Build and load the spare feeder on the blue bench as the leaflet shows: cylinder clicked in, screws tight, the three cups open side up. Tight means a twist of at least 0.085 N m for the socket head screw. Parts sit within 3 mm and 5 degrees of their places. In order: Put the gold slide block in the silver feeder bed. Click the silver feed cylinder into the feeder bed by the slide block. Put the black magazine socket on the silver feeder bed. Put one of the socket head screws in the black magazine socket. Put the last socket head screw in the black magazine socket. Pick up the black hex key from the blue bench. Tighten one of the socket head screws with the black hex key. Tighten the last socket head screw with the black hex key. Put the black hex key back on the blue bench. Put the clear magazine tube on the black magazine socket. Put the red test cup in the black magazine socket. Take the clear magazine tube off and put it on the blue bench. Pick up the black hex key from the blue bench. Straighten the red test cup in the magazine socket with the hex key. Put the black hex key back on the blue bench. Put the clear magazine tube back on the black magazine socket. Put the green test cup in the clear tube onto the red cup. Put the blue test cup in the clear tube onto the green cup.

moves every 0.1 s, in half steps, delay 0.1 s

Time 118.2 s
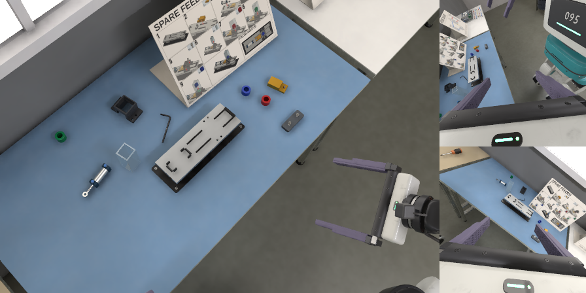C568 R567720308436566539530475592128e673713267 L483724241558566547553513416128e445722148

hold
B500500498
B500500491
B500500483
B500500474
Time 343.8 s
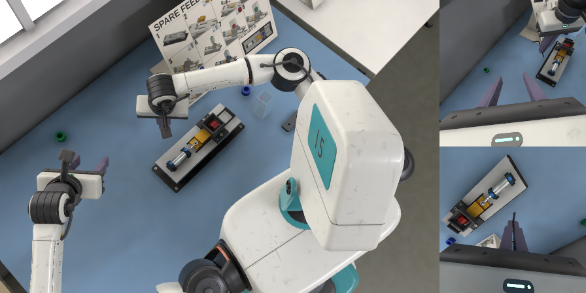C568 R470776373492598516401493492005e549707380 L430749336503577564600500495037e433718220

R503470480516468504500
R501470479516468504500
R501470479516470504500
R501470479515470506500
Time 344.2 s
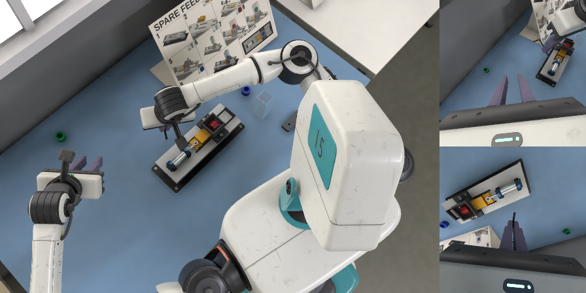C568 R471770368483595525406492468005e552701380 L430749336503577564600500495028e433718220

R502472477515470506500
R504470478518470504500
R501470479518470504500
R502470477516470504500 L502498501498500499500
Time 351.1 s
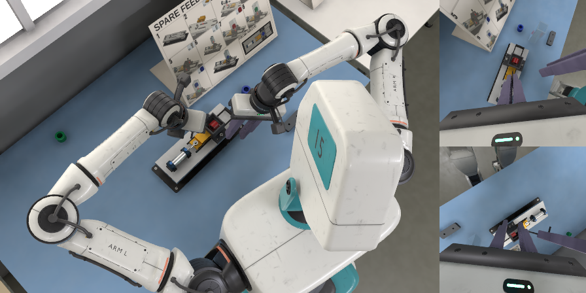C568 R521762360472595491404471494030e609705400 L494760364526593527595481475004e431694286

R523518513477526494500
R523518513477526494500
R524518511477528494500
R524516511479528494500
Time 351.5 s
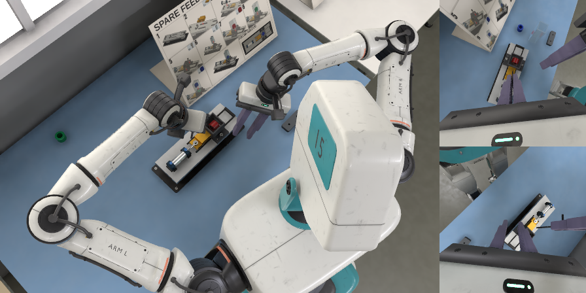C568 R526766363473594479405476519030e618710399 L494760364526593527595481475004e431694286

R523516513479526494500
R522516515476526495500
R522518515476526495500
R523518513477526494500e536510488
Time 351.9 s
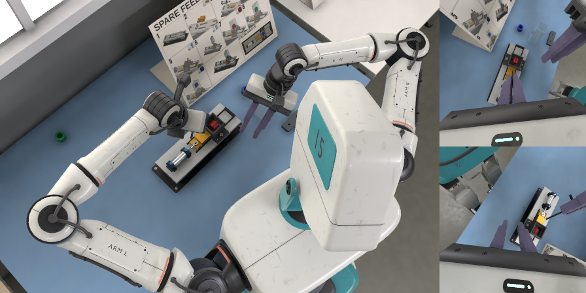C568 R532770366471590468410486542030e627715397 L494760364526593527595481475004e431694286

R521516512479526494500
R517512511481524495500
R516510508484518496500
R511508506490512498500
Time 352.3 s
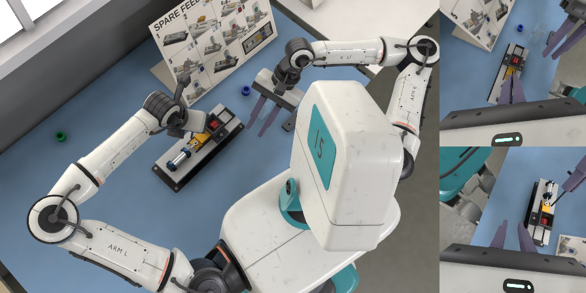C568 R536773368468586460419498559030e634717395 L494760364526593527595481475004e431694286

hold
hold
hold
L507502509
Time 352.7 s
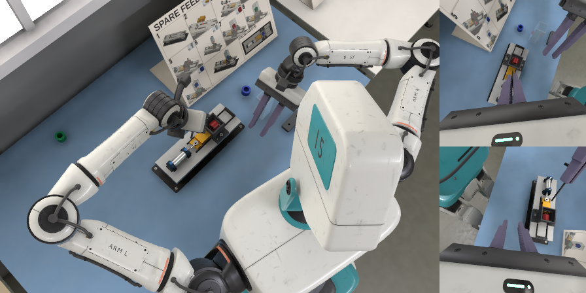C568 R537774369467585458422500562030e635718394 L494760364526593527595481475004e431694286

L515502516
L516504519
L515504518
L510502514
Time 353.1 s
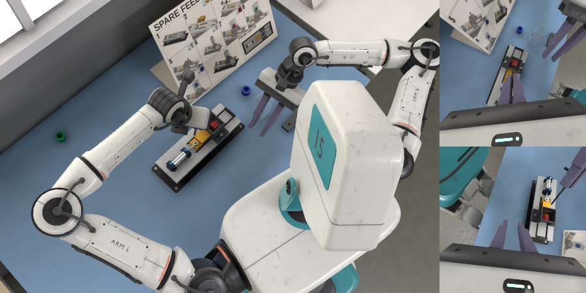C568 R537774369467585458422500562030e634718394 L497761367526593527595481475004e434694291

L505500508
L503500503
hold
hold
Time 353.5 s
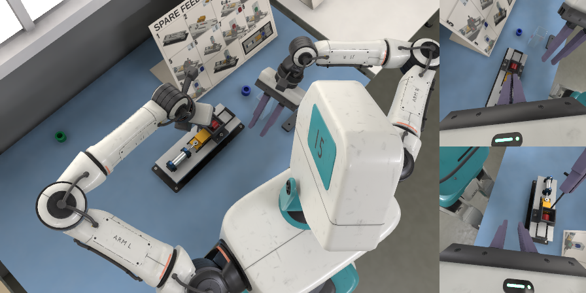C568 R537774369467585458422500562030e634718394 L498761369526593527595481475004e434694292

L503512503
L506520507
L504516506
L503508503
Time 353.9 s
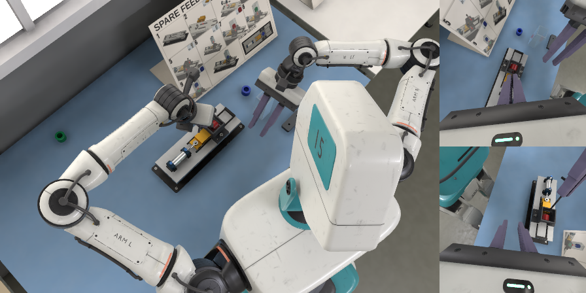C568 R537774369467585458422500562030e634718394 L499764370526593527595481475004e435695294

L502504501
hold
L500502500
hold
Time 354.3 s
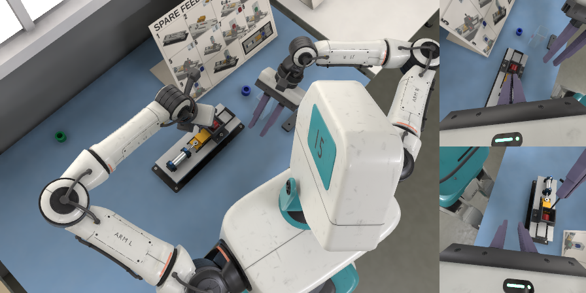C568 R537774369467585458422500562030e634718394 L499765370526593527595481475004e435695294

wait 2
L500502500
L499506502
L503512503
L504518506
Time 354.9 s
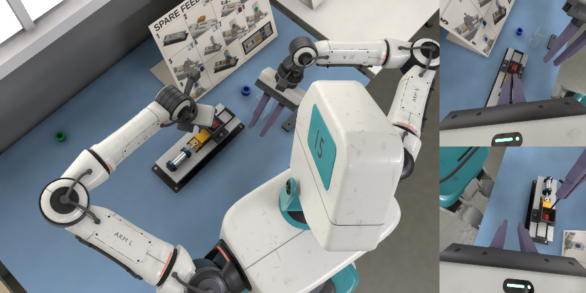C568 R537774369467585458422500562030e634718394 L499766370526593527595481475004e435696295

L504520506
L505518504
L505512504
L501506503503502499500
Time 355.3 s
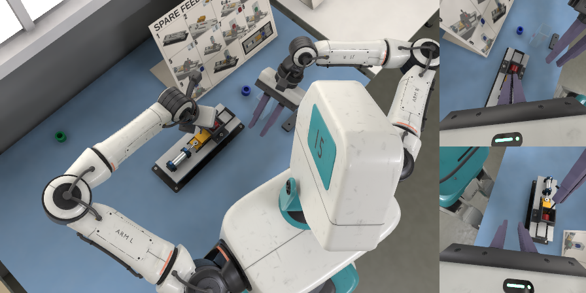C568 R537774369467585458422500562030e634718394 L500770371526593527595481475004e435697296

L498502499506500496500
L499500497507500494500
L499500497507500492500
L497500497507500492500
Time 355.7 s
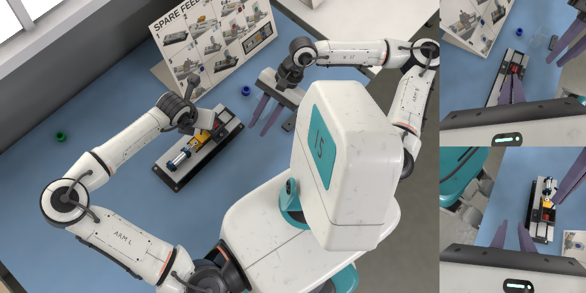C568 R537774369467585458422500562030e634718394 L500771371529591530594479473004e433700293

L497500497510500491500
L495500496513500488500
L495500496513500488500
L496502494511500487500
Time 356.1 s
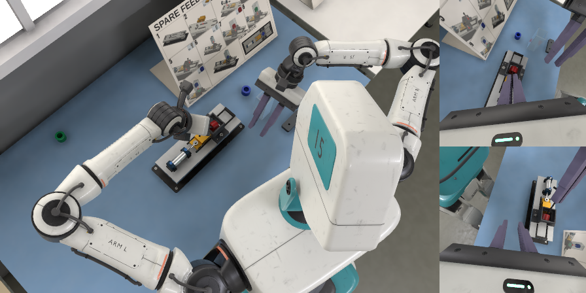C568 R537774369467585458422500562030e635718394 L499771371536585538592474472004e428704285

L496502494511500487500
L496502494512500490500
L495498496510500491500
L496498494507500494500
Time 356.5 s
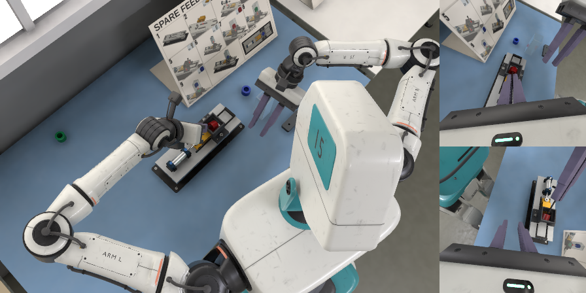C568 R537774369467585458422500562030e635718394 L498771369543578545590469469004e425709278

L495496496507500494500
L495496496507500494500
L498498495505500493500
L497500497507500494500
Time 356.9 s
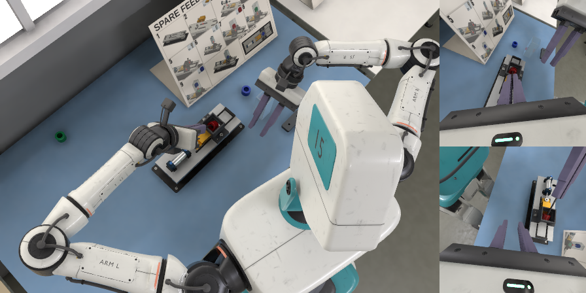C568 R537774369467585458422500562030e634718394 L497770368546574549588466467004e424711273

L497500497507500492500
L497502497507500494500
L499500497503500497500
hold
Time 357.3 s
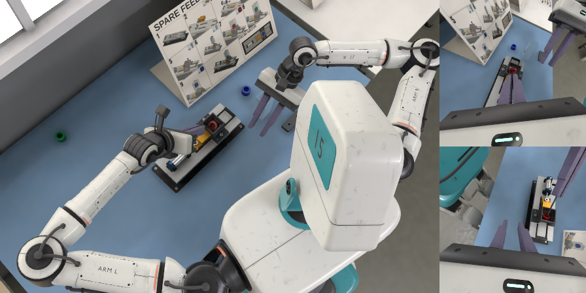C568 R537774369467585458422500562030e634718394 L496770368550569553587464466004e423714269

L500500500
hold
hold
L506498507491502507500e505476527
L510496512483502517500
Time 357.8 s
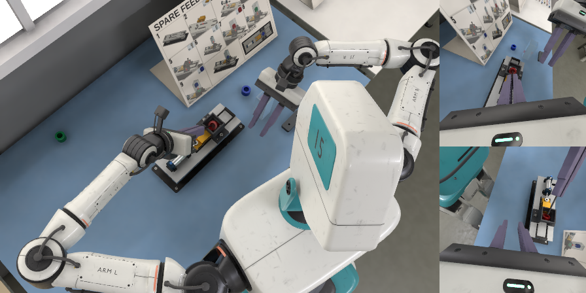C568 R537774369467585459422500562030e634718394 L497770368549571550587464466004e423712272

L512496515479500522500
L512496513479498522500
L514496514476500523500
L515494516474500524500
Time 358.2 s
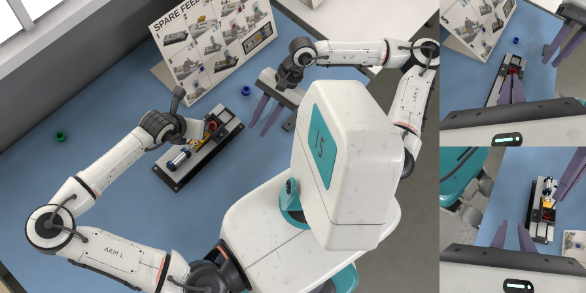C568 R537774369467585459422500562030e634718394 L500769371536586537592474471004e430702288

L516494519476500525500
L515494516476500523500
L512498513480500518500
L510498512486500516500
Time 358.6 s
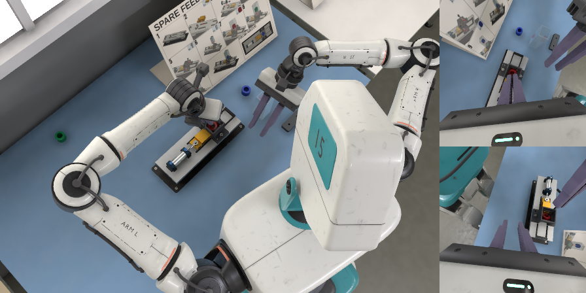C568 R537774369467585459422500562030e634718394 L503768375520596520596485475004e441694304

L511498510485500518500
L511494510482500519500
L512492513480500520500
L510494512480500518500
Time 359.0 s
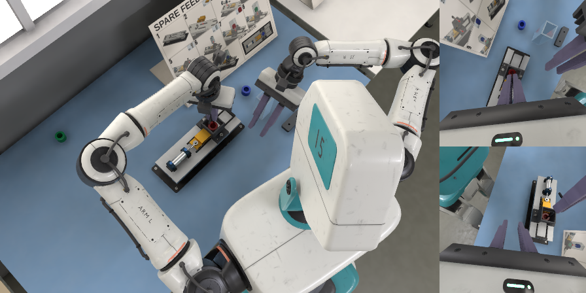C568 R537774369467585459422500562030e634718394 L505767377506600506597495477004e454691316

L503502503
L496510494
L494510493503500499500
hold
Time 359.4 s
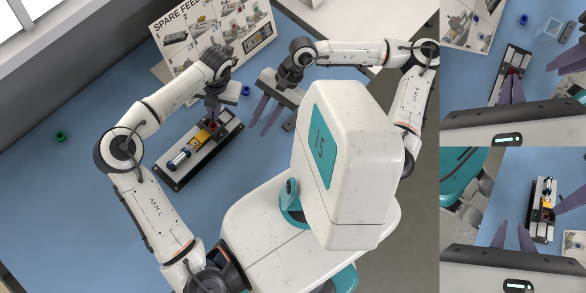C568 R537774369467585459422500562030e634718394 L505768377502600502597498477004e457691318

hold
hold
hold
R495496496504492501500 L498482499
R493494491508484501500 L499462497
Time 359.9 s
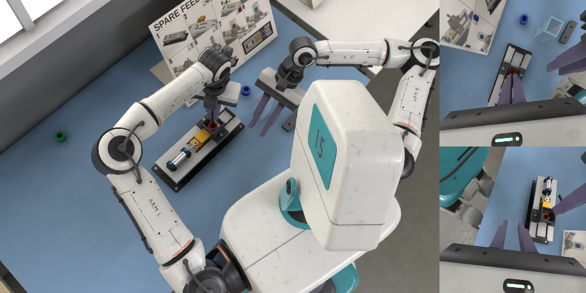C568 R537774369467585458421499561030e634717394 L505768377502600502597498477004e457690318

R488490487514478503500 L498446495500500496500e499474485
R485488484517472506500 L495444490497500490500
R483486483517468506500 L489464479494500481500
R483486483515468506500 L485490471492500469500
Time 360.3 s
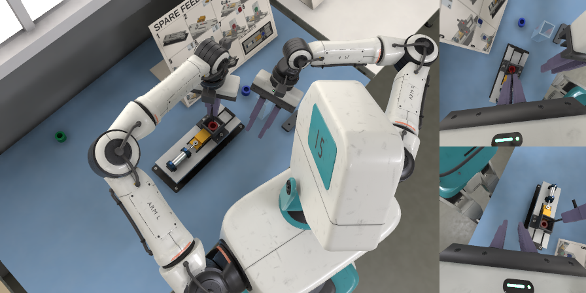C568 R534772366472588462411491545030e627716397 L505757375508600501597493477004e454687313

R483488483517470506500 L483504466490500464500
R483488483517470506500 L485502467489500466500
R484486481517470506500 L485500465489500466500
R483488483518470504500 L485500467489500466500
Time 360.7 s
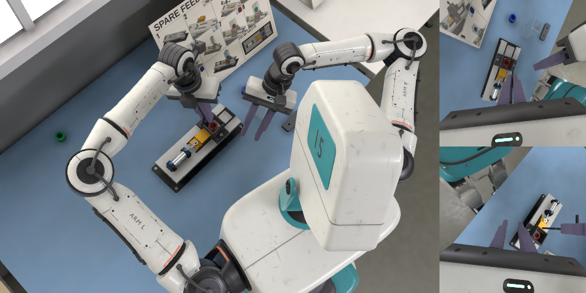C568 R530769362476591467404482521030e619713399 L501757368533594494592467478004e441697305

R483488483518468504500 L483500466492502465500
R483486483517468506500 L483498466492502465500
R483486483515470506500e465476502 L483498466489500466500
R483486483515470506500e463480501 L482498468489500466500
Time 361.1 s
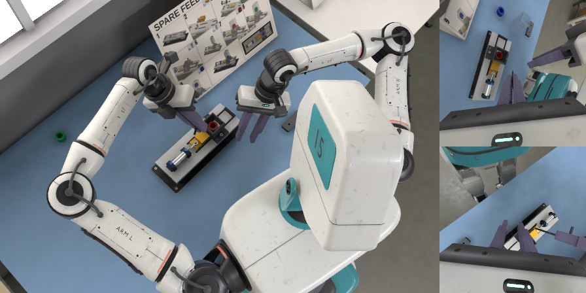C568 R526766358479594474403477494030e610709400 L497757360557581488579442481004e433707297

R483486483517470506500e461486501 L482498468491500467500
R483488483517470506500e462484499 L480498467491500467500
R482488485517468506500e465482498 L480496467491502467500
R480486484517468506500e465478496 L480494467489502466500
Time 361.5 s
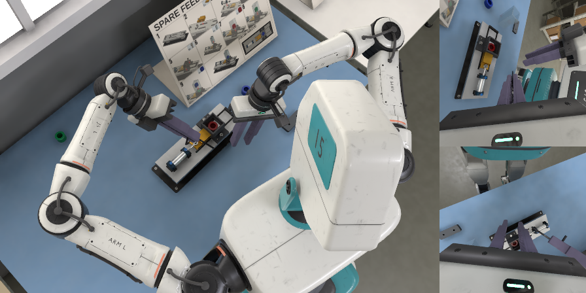C568 R523763354480596482408475468030e602705400 L493756353576563483561422485004e428716290

R480486484517470506500e463480495 L482494468489500466500
R481486482517470506500 L482496468491500467500
R481486482515470506500 L484496475493502474500
R482486485515470506500 L487498482494502481500
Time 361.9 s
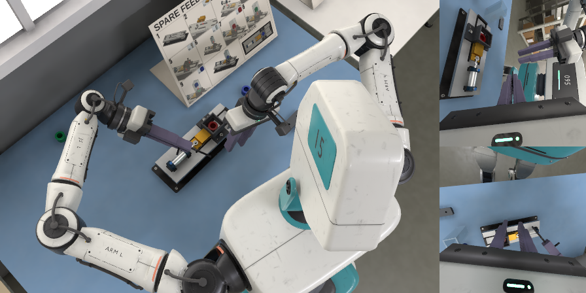C568 R518760350479597490420477444030e594701399 L489755346589540479539409491004e427724285

R482486485517470506500 L495498492497500490500
R481486482517468506500 L499500497
R481486482517468506500
R480486484517470506500 L500500500
